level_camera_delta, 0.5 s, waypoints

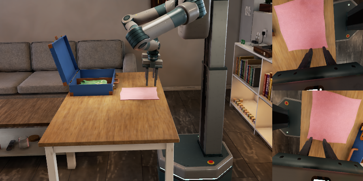R 84 598 2119, -8 100 0, -100 -8 -1, 45. L 85 597 1916, -7 100 0, 100 7 1, 44. Base. Camera 701, -1 32 95, 100 2 0

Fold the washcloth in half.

R547554504500500500500 L546555496500500500500 B500499500
